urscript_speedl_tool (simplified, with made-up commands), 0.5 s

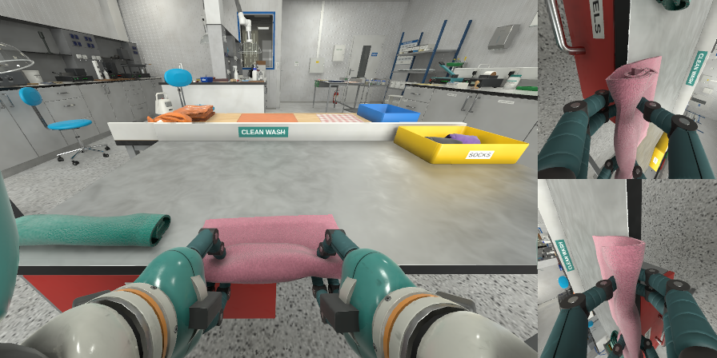R 81 246 171, -10 63 77, 0 77 -63, 13, tips 0 -17 145, 12 12 146, -12 13 145. L -73 248 171, 10 65 75, 0 -76 65, 15, tips 0 19 144, 12 -13 145, -12 -14 145. Base. Head 0 30. Camera 1064, 0 50 87, 100 0 0

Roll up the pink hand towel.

right: speedl(in_tool([0.000, -0.011, -0.001, 0.00, 0.00, 0.00]), a=5)
right: rq_move(255)
right: set_thumb([0.000, 0.000, 0.000])
right: set_index([0.000, 0.000, 0.000])
right: set_middle([0.000, 0.000, 0.000])
left: speedl(in_tool([0.001, 0.011, -0.001, 0.00, 0.00, 0.00]), a=5)
left: rq_move(255)
left: set_thumb([0.000, -0.002, 0.000])
left: set_index([0.000, 0.004, 0.000])
left: set_middle([0.000, 0.003, 0.000])
set_base([0.000, 0.000, 0.000])
set_head([0.00, 0.00])
